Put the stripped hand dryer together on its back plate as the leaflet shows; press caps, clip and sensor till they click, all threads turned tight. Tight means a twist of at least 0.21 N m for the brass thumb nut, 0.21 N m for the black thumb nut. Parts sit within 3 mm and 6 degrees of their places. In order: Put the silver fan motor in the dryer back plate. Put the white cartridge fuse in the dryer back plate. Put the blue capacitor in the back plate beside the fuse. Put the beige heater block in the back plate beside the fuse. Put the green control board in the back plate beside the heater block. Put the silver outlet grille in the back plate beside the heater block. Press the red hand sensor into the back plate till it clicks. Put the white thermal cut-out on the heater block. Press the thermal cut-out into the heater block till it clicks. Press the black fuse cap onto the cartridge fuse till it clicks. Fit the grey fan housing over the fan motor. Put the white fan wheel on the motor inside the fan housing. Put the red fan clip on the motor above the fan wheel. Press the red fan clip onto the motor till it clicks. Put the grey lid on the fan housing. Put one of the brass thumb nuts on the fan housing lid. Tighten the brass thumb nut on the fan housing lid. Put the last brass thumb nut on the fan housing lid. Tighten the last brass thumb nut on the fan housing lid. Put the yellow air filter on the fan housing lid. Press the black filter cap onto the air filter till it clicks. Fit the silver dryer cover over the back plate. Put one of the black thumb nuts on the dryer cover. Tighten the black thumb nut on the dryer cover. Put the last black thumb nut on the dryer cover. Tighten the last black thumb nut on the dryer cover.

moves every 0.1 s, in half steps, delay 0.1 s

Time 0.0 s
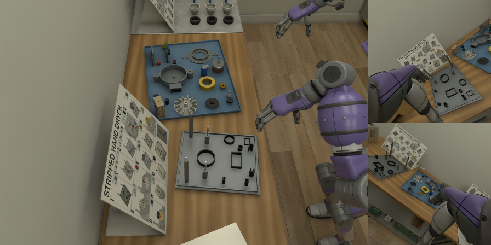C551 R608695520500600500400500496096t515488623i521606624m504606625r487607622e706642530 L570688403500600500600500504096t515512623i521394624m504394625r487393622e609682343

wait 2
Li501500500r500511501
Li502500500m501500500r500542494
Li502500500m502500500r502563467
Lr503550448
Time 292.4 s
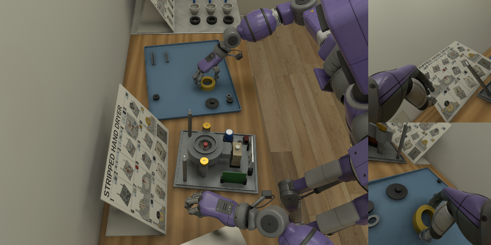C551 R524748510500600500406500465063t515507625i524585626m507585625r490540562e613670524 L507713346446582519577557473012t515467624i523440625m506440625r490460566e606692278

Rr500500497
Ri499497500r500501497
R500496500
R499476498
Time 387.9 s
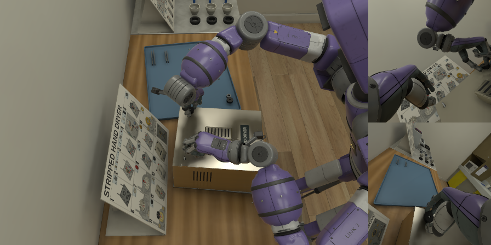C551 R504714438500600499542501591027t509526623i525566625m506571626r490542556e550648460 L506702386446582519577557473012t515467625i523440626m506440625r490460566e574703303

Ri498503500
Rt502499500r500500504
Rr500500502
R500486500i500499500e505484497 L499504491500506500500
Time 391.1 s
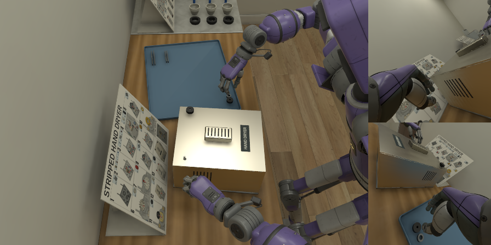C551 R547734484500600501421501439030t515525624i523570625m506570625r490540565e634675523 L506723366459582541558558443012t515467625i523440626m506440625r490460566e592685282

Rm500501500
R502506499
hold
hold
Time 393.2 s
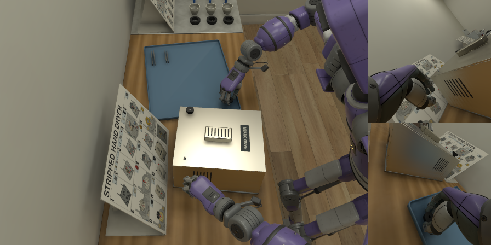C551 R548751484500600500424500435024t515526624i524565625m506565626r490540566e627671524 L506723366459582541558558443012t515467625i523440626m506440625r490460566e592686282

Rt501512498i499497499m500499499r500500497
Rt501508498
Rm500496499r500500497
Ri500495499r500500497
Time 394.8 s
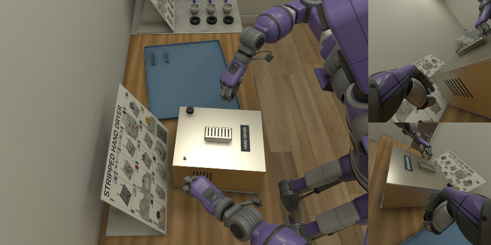C551 R543720460499600501431500427021t515529624i524564625m506566625r490543556e619668524 L506723366459582541558558443012t515467625i523440626m506440625r490460566e592686282

R465420392500486500500e387452472 Le502500499
R455434391500486500500e383442461
R445444388498486501500
R437462386497486499500 L500500500
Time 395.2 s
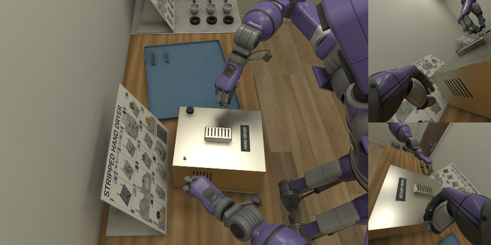C551 R536706441499600501438501422020t515530624i524564625m506565625r490543556e597659519 L506723366459582541558558443012t515467625i523440626m506440625r490460566e592686282

R429474384498486501500
R421488387500486500500e390474409
R416500390501486502500e398484399
R411508393499486503500e410496396
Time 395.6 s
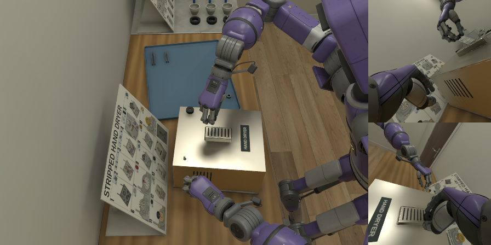C551 R520700415500600501447501415020t515530624i524564625m506565625r490543556e573651503 L506723366459582540558558443012t515467625i523440626m506440625r490460566e592686282

R413510396498486504500e424504394
R418520405498488501500
R428528416499490503500
R453542449499494503500
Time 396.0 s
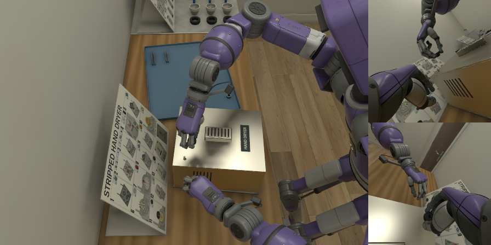C551 R504703394500600501455501411020t515530624i524564625m506565625r490543556e556652480 L506723366459582541558558443012t515467625i523440626m506440625r490460566e592686281

R480548484
R496534505
R500514504
hold
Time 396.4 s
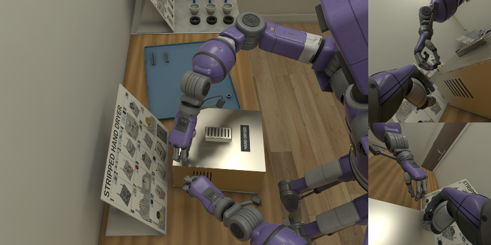C551 R500710390499600501457500410020t515530624i524564625m506565625r490543556e551657473 L506723366459582541558558443012t515467625i523440626m506440625r490460566e592686281

hold
hold
hold
R498504504501502497500
R496506505500502496500
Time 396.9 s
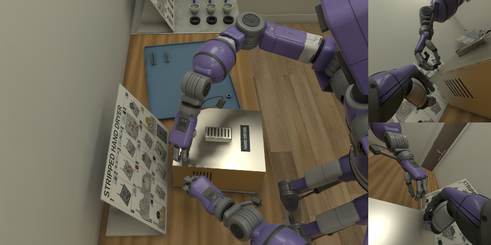C551 R500710390499600501457500410020t515530624i524564625m506565625r490543556e552657473 L506723366459582541558558443012t515467625i523440626m506440625r490460566e592686281

R498508504
R500508500
R500510500
R500512500
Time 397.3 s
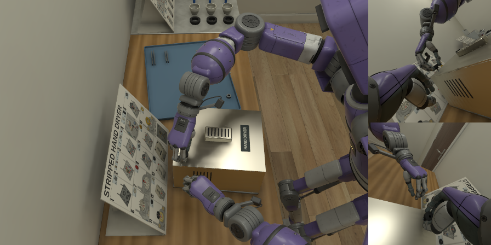C551 R500711390501600500456500410020t515530624i524564625m506566625r490543556e551658473 L506723366459582541558558443012t515467625i523440626m506440625r490460566e592686281

R498506501t502508498i499496499m500497499
Rt501506498i499497499
hold
hold
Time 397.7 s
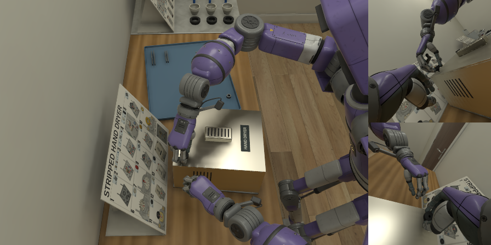C551 R500712391501600500456501410021t516529624i523565625m506566625r490543556e551659473 L506723366459582541558558443012t515467625i523440626m506440625r490460566e592686281

Ri500496499
hold
hold
R500504500
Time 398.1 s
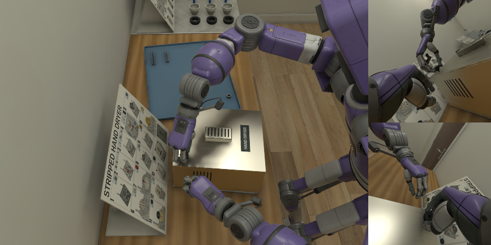C551 R500713391501600500456501410021t516529624i524565625m506566625r490543556e551659473 L506723366459582541558558443012t515467625i523440626m506440625r490460566e592686281

R500508500
hold
hold
R498504501500522500500t500512497i499494498m499495499e504480502
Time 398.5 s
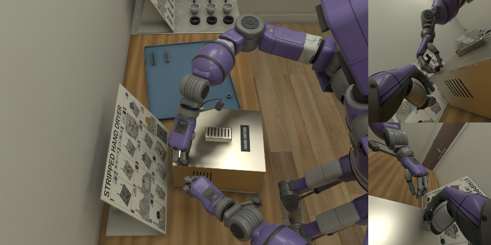C551 R500713390501600500456501410021t516529624i524565625m506566625r490543556e551659473 L506723366459582541558558443012t515467625i523440626m506440625r490460566e592686281

R498504501500548500500t502522493i498489497m499490497r500499501
R501502502500568500500t503534486i497483494m499485494
R500504500500578500500e501466487
R498504501502584499500t503531486m500484493r500501499e493500481
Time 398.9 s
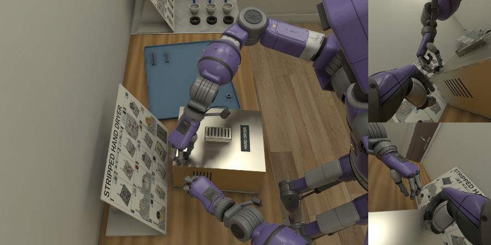C551 R500713390501600500428501430018t515531624i524564625m506565625r490542557e552653473 L506723366459582541558558443012t515467625i523440626m506440625r490460566e592685282

R498502501501598497500t503529488m500485494
R498502501500604500500t503527489i498485495m500486494
R498502501501590502500t502525490i498486495m499487495
R498502501501562502500t502523491i498488496m499489495
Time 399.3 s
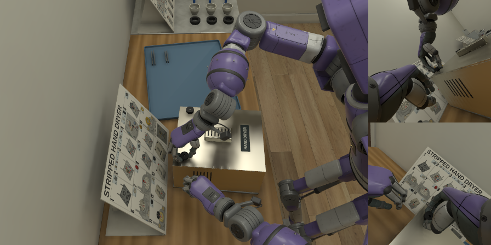C551 R500713390501600499401501490018t515531624i524563625m506565625r490543556e550652465 L506723366459582541558558443012t515467625i523440626m506440625r490460566e592686282

R498502501500534500500t502521493i498490497m499490496
Rt502520493
Ri498491497m500491497
Rt502519493
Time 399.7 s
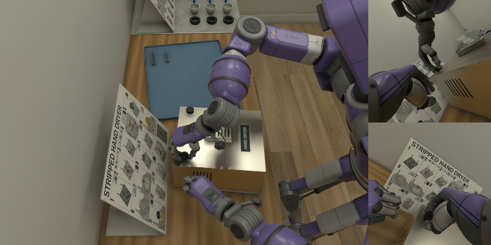C551 R500713390500600499401500511019t515530624i524563625m506565625r490543556e549652459 L506723366459582541558558443012t515467625i523440626m506440625r490460566e592686282

Rt501513496i499494498m500494498
Rt500503500i500499500m500498500
Rt500499500i500501500m500501500
Rt500499500i500502500m500502500
Rt500499500i500502500m500502500
Rt500499500i500503500m500503500
Rt500495500i500505500m500505500r500499502
Rt500495500m500503500r500499505
Ri499503500r500499505
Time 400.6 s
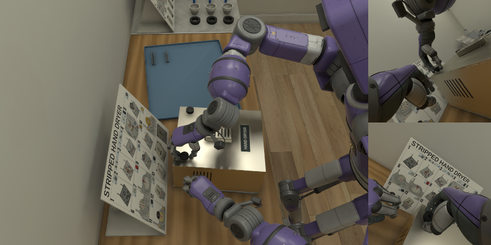C551 R500714390500600499401501511028t515526624i525568625m506569625r490543556e549652459 L506723366459582541558558443012t515467625i523440626m506440625r490460566e592686282

R500500500t500499500r500499505
Rr500499505
Rr500499504
Rr500499503
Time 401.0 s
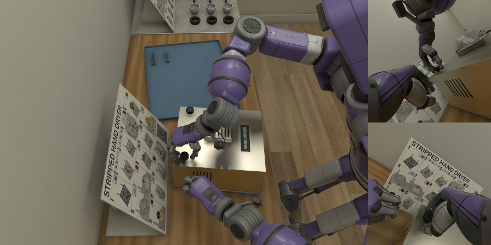C551 R500714390500600499401501511033t515522624i524571625m506570625r490541563e549652459 L506723366459582541558558443012t515467625i523440626m506440625r490460566e592686282

hold
hold
R501498516502500499500
R498496530503500498500
R482498528
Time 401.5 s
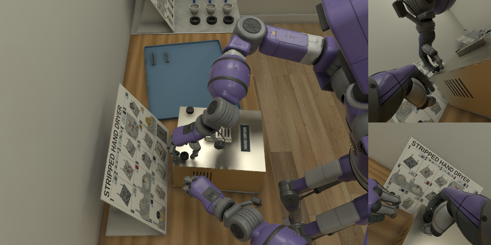C551 R500714391501600499401501511033t515522624i524571625m506570625r490540566e549652460 L506723366459582541558558443012t515467625i523440626m506440625r490460566e592686282

R471500514e500496496
R482500490e496498483
R502500470e495500473
R507500458e494502464
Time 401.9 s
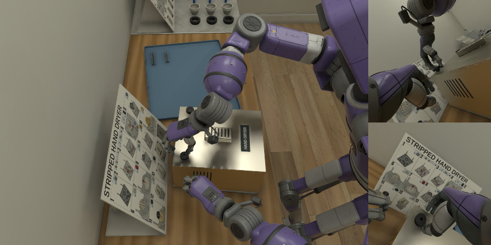C551 R496713394502600500401502511034t514522624i524571625m506570625r490540566e549651461 L506723366459582541558558443012t515467625i523440626m506440625r490460566e592685282

R497500454t505502500
R483500461t506504500
R482500471t506506500
R523502476t502504500
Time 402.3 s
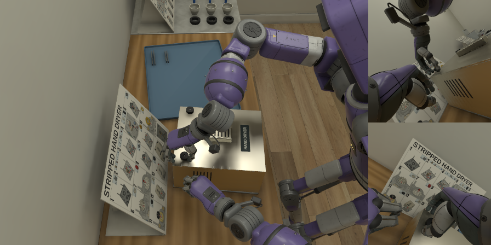C551 R496713386502600500401502510035t515520625i524571625m506570625r490540566e548652454 L506723366459582541558558443012t515467625i523440626m506440625r490460566e592686282

R563500479t499501500
R550498501t498499500
R512500530e506488532
R494502558
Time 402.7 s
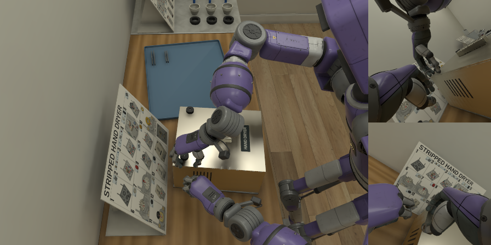C551 R503713383501600500401501510032t516524625i524571625m506571625r490540566e548652453 L506723366459582541558558443012t515467625i523440626m506440625r490460566e592686282

R502502574
R519502564
R520500542
R479500511i499494500
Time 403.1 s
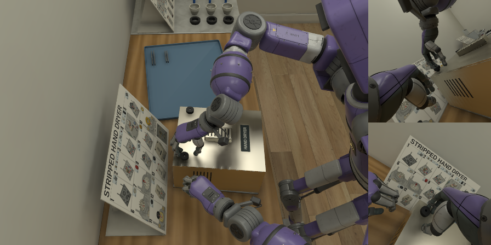C551 R502713393501600500401501510036t515523625i525575626m506571626r490540566e550651464 L506723366459582541558558443012t515467625i523440626m506440625r490460566e592685282

R437500490
R448502474i500499500e489506457
R487502465i500501500e493498462
R505500459
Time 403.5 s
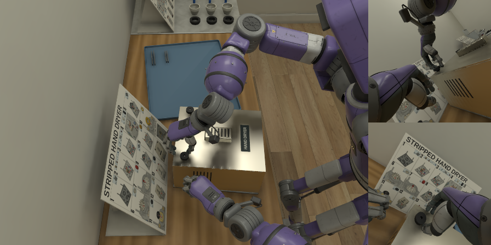C551 R497713395502600500401502511032t515523625i523570626m506571625r490540566e549652461 L506723366459582541558558443012t515467625i523440626m506440625r490460566e592686282

R497498454t505501500
R482502460t506503500
R480500472t506505500
R521500477t502503500
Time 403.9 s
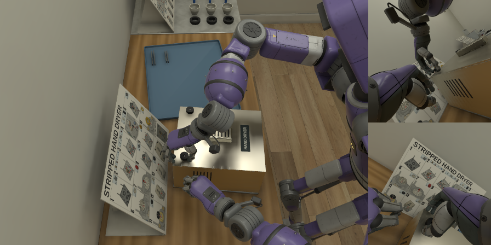C551 R496713386502600500401502511035t514520625i524571626m506571625r490540566e548652453 L506723366459582541558558443012t515467625i523440626m506440625r490460566e592685282

R563500479t500501500e502488496
R552500500t499500500
R512500530
R494502558
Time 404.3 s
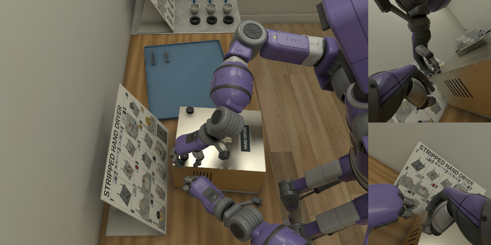C551 R503713383501600500401501510033t516523625i524571626m506571625r490540566e548651452 L506723366459582541558558443012t515467625i523440626m506440625r490460566e592685282

R502502574
R519502564e513494558
R520500542i499496499e511488536
R479500511i499494499
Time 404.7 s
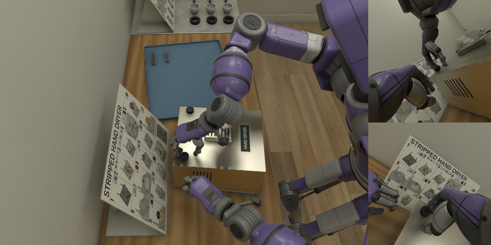C551 R503713395501600500401501511035t516523625i524575626m506571625r490540566e550651464 L506723366459582541558558443012t515467625i523440626m506440625r490460566e592685282

R437500490
R448504474t499500500i501500500
R487502465i500501500
R505498459
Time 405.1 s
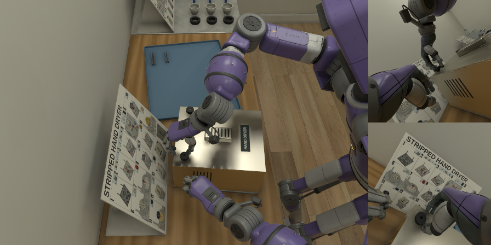C551 R496714394502600500401502511033t514522625i524570625m506571625r490540566e549652461 L505723366459582541558558443012t515467625i523440626m506440625r490460566e592686282

R497500454t506501500
R482500460t507503500
R479500471t507506499
R521500477t502504499e499494484
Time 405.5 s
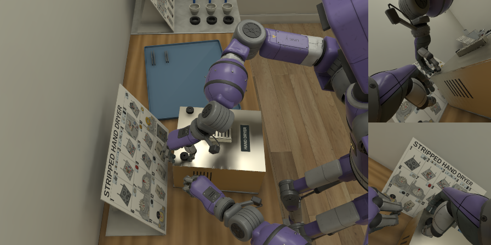C551 R496714386502600500401502510036t515520625i523571625m506571625r490540566e548653454 L506723366459582541558558443012t515467625i523440626m506440625r490460566e592686282

R564500478t499501500e504482495
R552498500t498499500
R513502532
R493498559
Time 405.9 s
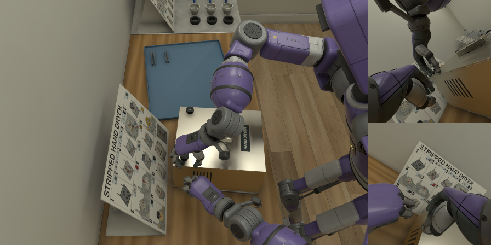C551 R503714383501600500401501510032t516523624i523571625m506571625r490540566e548651452 L506723366459582541558558443012t515467625i523440626m506440625r490460566e592686281

R500502575
R518500562
R518502540
R479502511i500495500e501496502
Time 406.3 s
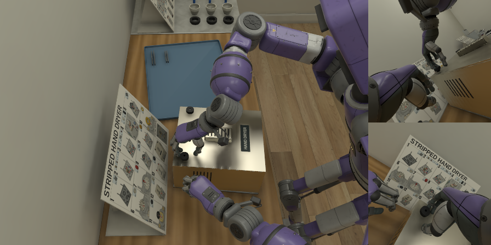C551 R503714395501600500401501511035t515523624i524575626m506571625r490540566e550651464 L506723366459582541558558443012t515467625i523440626m506440625r490460566e592686281

R438502492i500497500
R449500476i500499500
R487502465
R504498457i500501500
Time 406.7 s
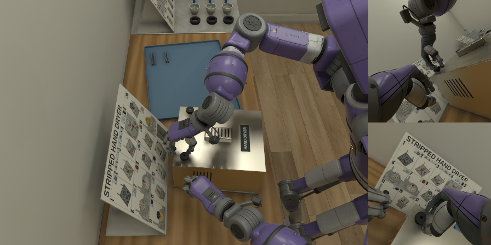C551 R496714395502600500401502511033t514522624i524570625m506571625r490540566e549651461 L506723366459582541558558443012t515467625i523440626m506440625r490460566e592686282

R497498454
R483500461t506504501
R477500474t506506500
R503500486
